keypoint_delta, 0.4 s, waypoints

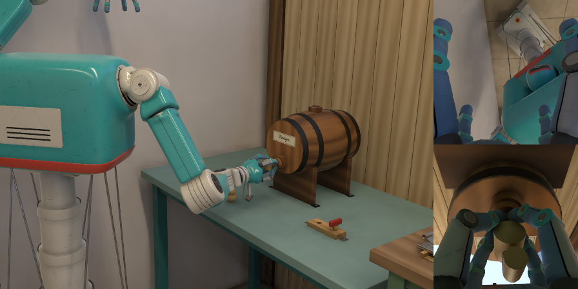R 191 571 1740, 80 -5 60, -46 -70 55, 16, tips 0 -11 122, 13 0 122, 0 19 123, -16 0 122. L -327 64 1825, 0 100 0, 97 0 -22, 126, tips 0 73 123, 73 0 123, 0 -73 123, -73 0 123. Base. Camera 705, 0 28 96, 100 -1 0

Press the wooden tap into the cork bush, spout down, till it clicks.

R509499506493490508507511491t499532472i458502454m499454449r544502452 L500500500 B500500500
